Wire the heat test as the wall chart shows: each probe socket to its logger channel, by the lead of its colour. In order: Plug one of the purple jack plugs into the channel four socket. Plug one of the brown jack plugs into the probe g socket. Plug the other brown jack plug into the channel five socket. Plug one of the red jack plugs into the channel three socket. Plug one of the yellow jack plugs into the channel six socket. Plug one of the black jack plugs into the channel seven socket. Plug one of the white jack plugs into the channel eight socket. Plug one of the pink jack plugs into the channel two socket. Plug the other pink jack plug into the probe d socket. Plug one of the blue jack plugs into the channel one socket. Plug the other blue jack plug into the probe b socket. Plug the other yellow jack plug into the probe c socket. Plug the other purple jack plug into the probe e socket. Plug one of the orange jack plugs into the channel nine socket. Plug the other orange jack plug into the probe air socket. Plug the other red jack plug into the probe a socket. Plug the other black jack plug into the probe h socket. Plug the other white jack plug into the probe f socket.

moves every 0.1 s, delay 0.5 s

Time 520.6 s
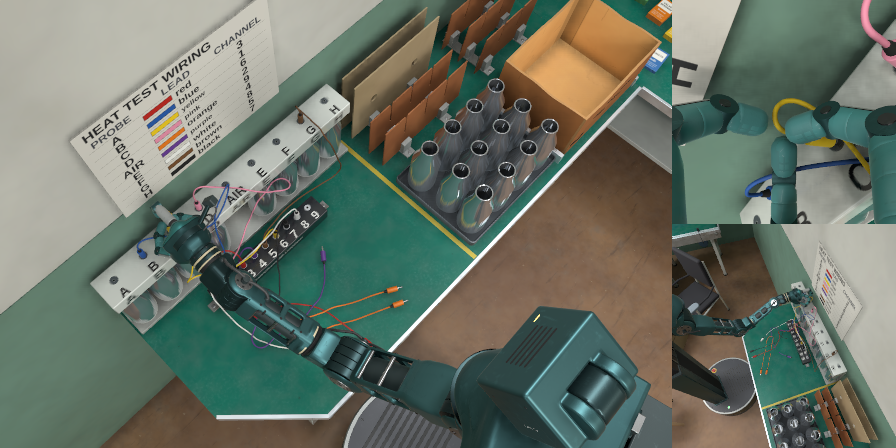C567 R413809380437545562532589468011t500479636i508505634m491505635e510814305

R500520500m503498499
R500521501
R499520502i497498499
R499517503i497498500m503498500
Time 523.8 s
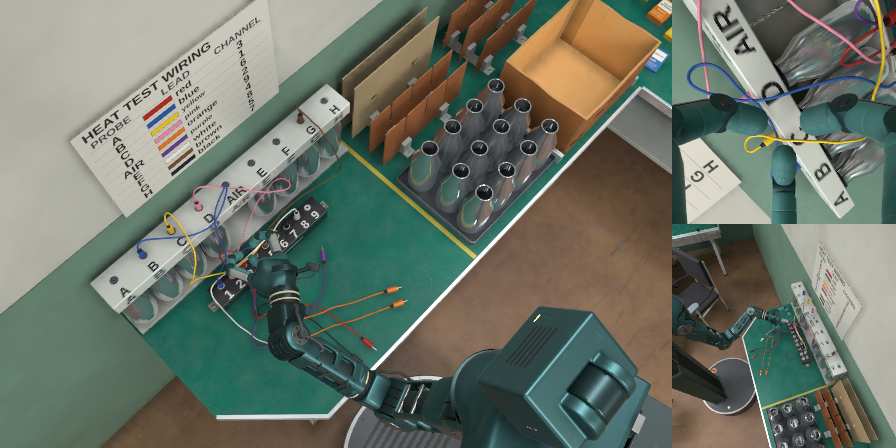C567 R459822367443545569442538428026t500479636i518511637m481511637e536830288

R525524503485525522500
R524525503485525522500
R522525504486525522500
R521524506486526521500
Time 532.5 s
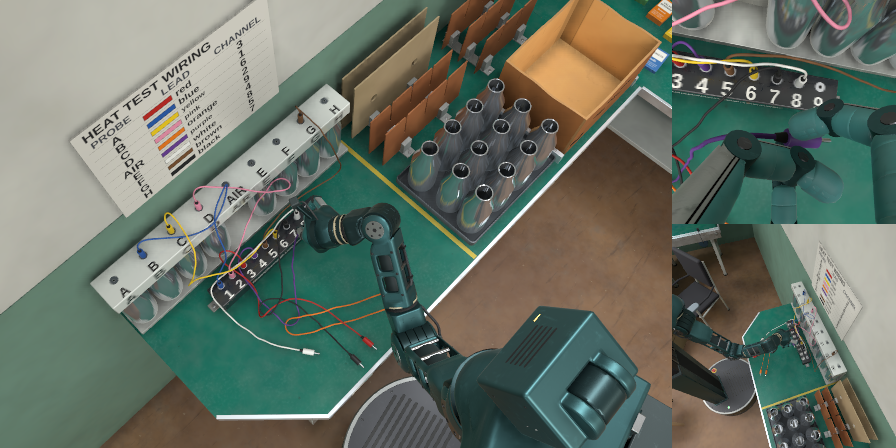C567 R486828387457578546587522545022t500529607i511507637m487508636e544823316

R494481507495510514500
R493482509495510514500
R492483510494510514500
R491484511494510514500
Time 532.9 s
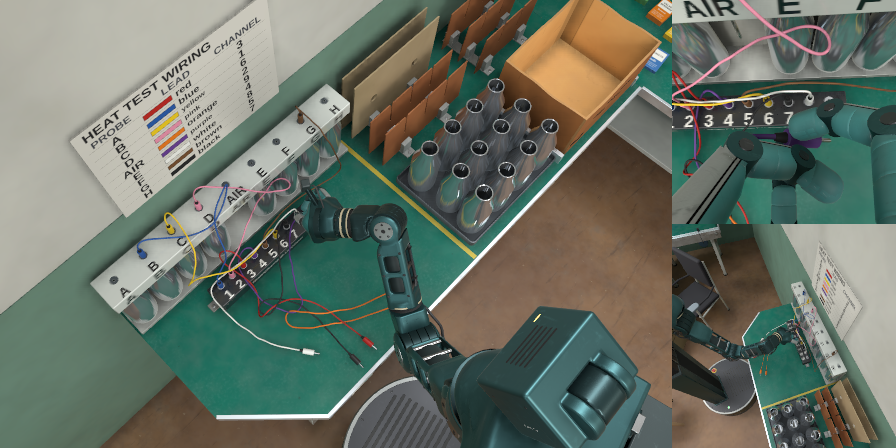C567 R483819389449571547586543528022t500530607i511507637m487508636e545823316

R489485512495509514500
R488487513495509514500
R487488515495510515500
R486490517494510515500
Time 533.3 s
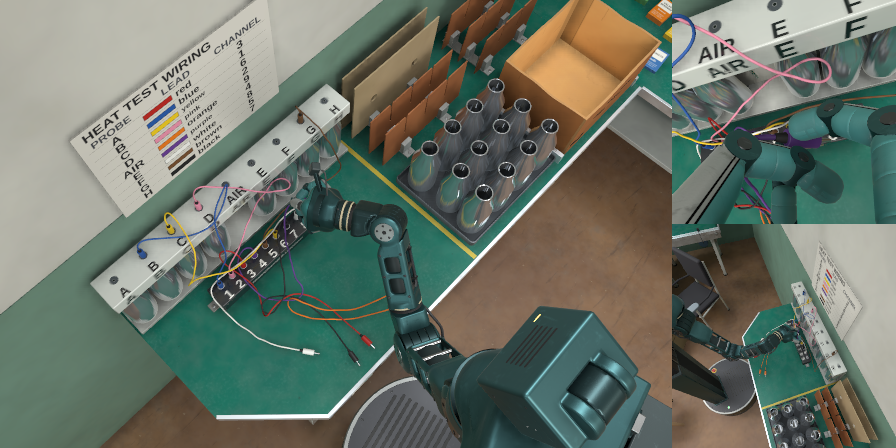C567 R480811393442564550578562511022t500530607i511506637m487508636e545823316

R484492518494509514500
R483494519494509514500
R481496519494510514500
R480498520494510514500
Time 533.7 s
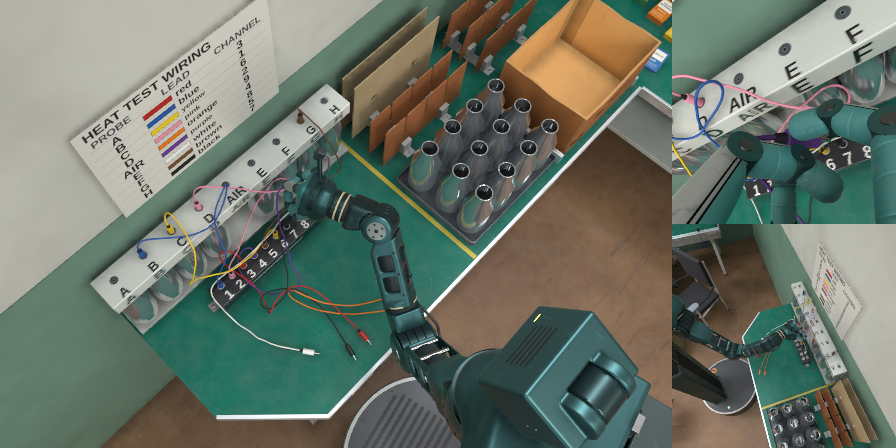C567 R475805399436555553562578494022t500529607i511506637m487508636e542823316

R479502521495509513500
R479505520496508511500
R483507516497506507500
R488508512
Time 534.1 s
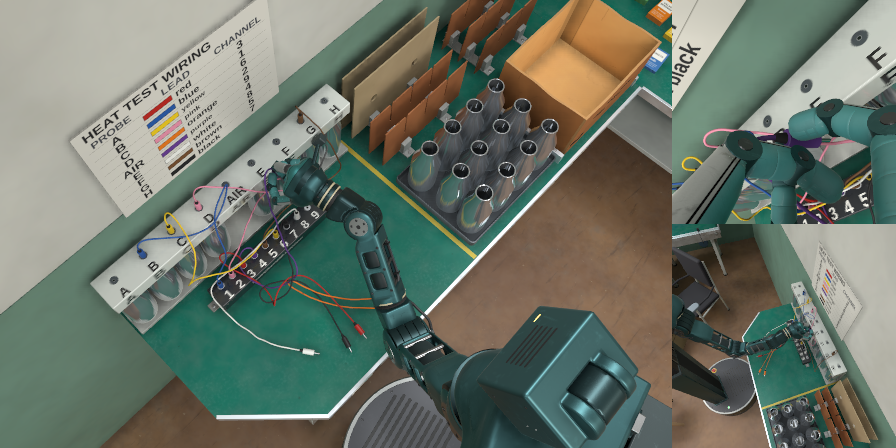C567 R467801408433547557542588478022t500530607i511506637m487508636e538821318

R491507509
R493506507
R494506506
R495506505
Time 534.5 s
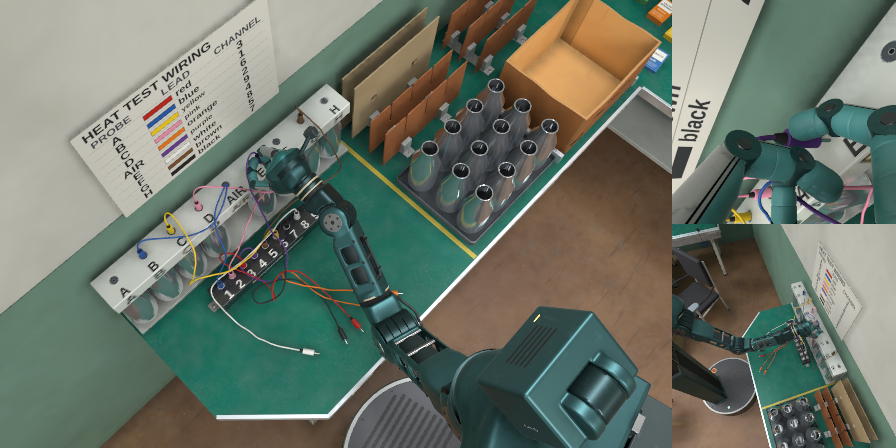C567 R458803417433540562525591468022t500529607i511506637m487508636e533817321

R497505503
R498505502
R499505501
R500505500
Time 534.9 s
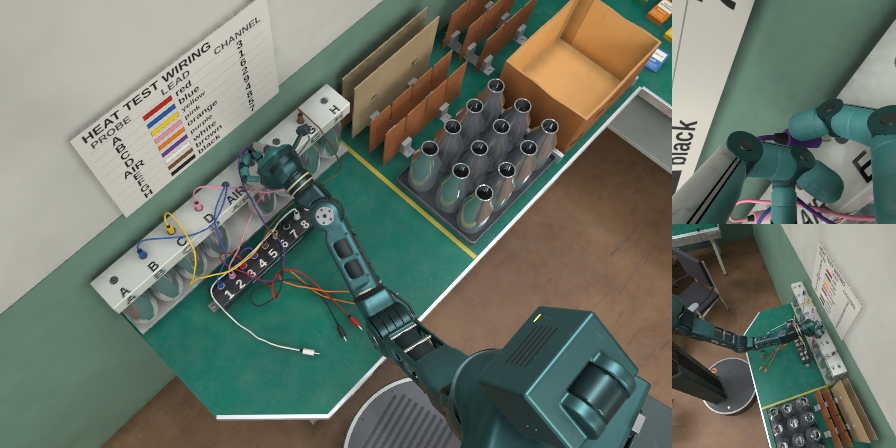C567 R455806420433540562524592468022t500530607i511506637m487508636e530815323

R500505500
R500504500
hold
hold
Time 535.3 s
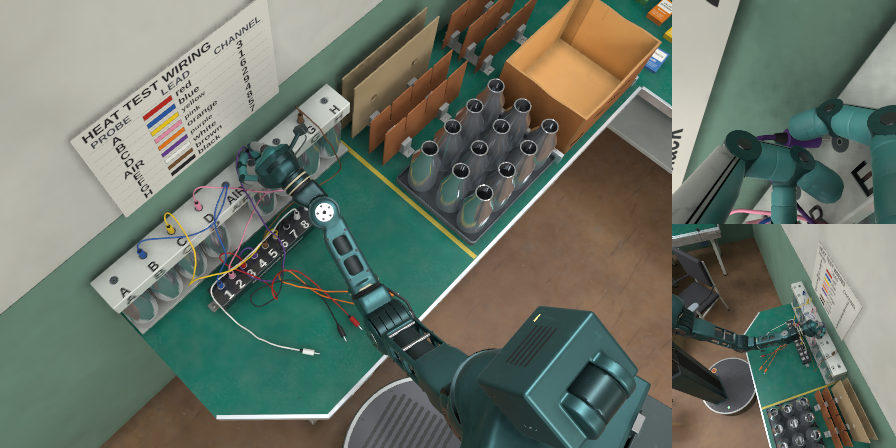C567 R454809421433540562524592468022t500530607i511506637m487508636e530814324

hold
hold
hold
R500500500
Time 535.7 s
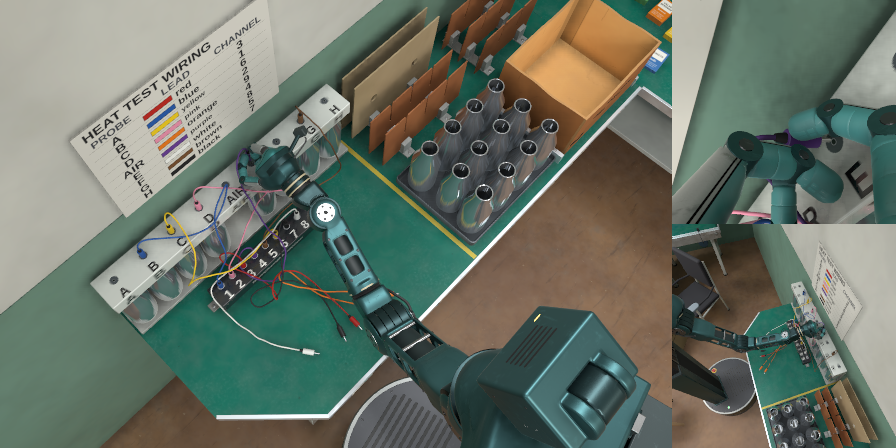C567 R454810421433540562524592468022t500529607i511506637m487508636e530814324

hold
hold
hold
hold
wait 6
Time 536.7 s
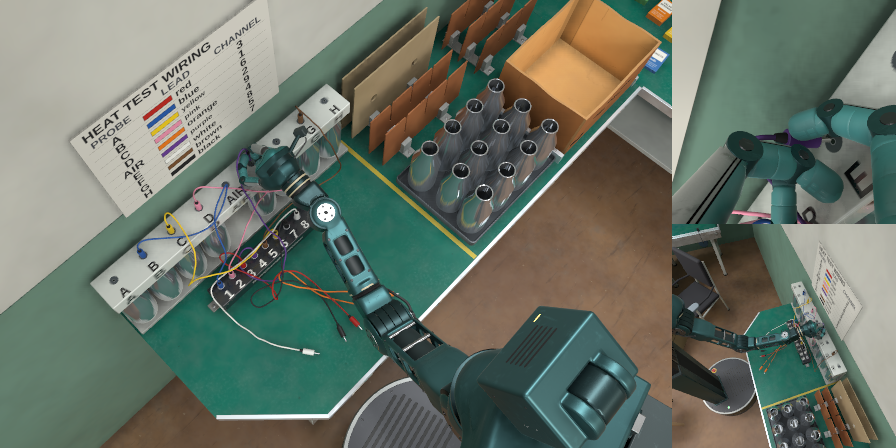C567 R454810421433540562524592468022t500530607i511506637m487508636e530814324

hold
hold
hold
hold
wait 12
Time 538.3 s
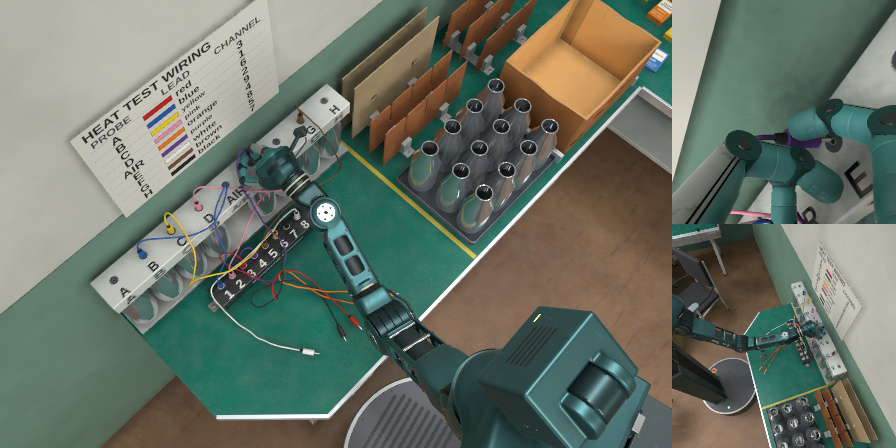C567 R454810421433540562524592468022t500529607i511506637m487508636e530814324

hold
hold
hold
hold
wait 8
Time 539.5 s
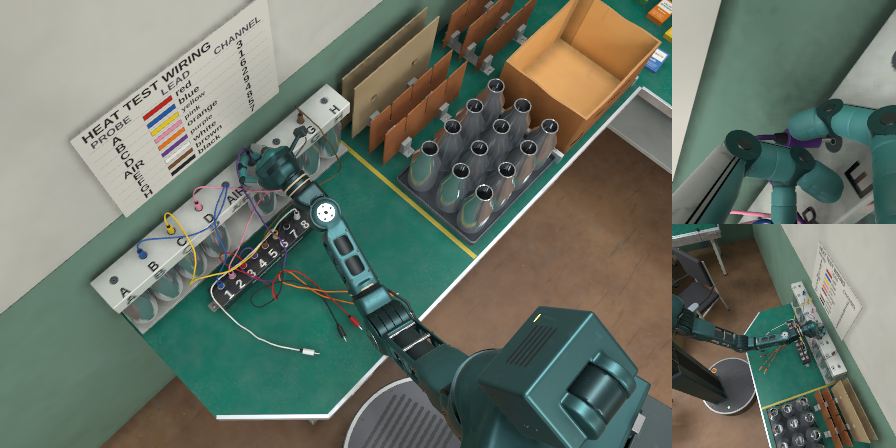C567 R454810421433540562524592468022t500529607i511506637m487508636e530814324

hold
hold
hold
hold
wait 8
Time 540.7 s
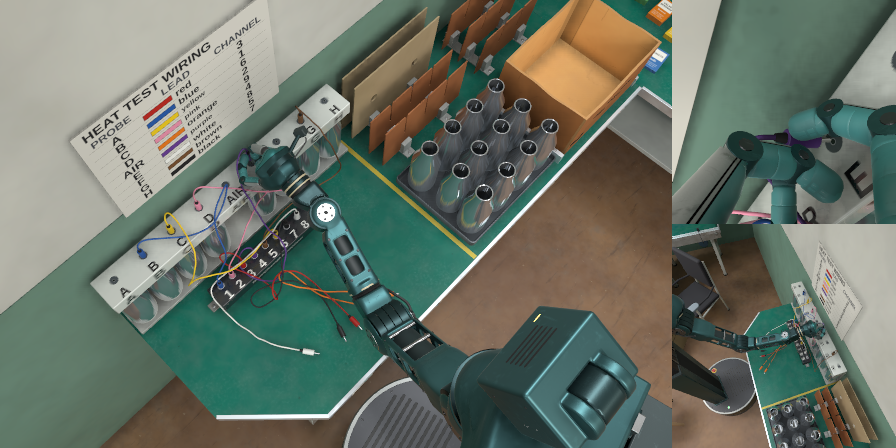C567 R454810421433540562524592468022t500530607i511506637m487508636e530814324

hold
hold
hold
hold
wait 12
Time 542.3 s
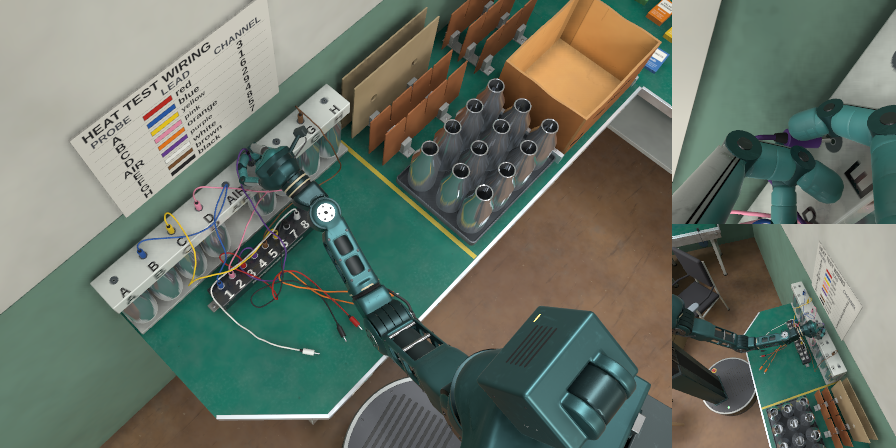C567 R454810421433540562524592468022t500529607i511506637m487508636e530814324

hold
hold
hold
hold
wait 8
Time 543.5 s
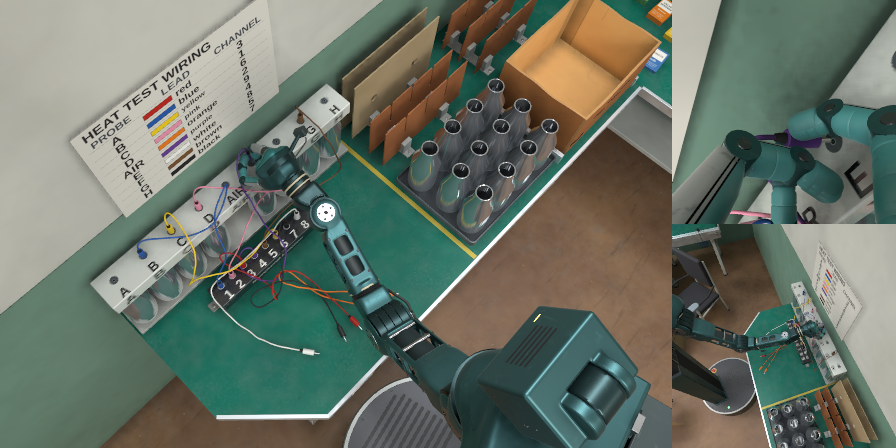C567 R454810421433540562524592468022t500529607i511506637m487508636e530814324

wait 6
R499502499
R497503499
R497504499
R499504500
R502506500
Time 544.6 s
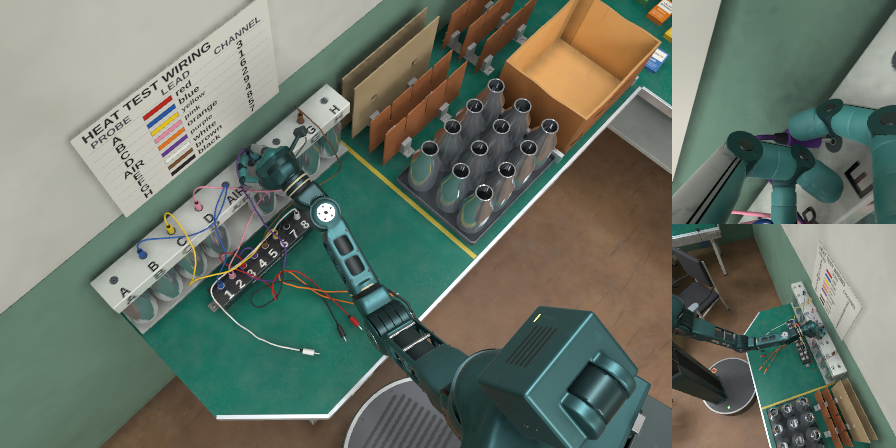C567 R454810421433540562524592468022t500529607i511506637m487508636e530814324

R504506500
R504506500
R504507501
R502508501
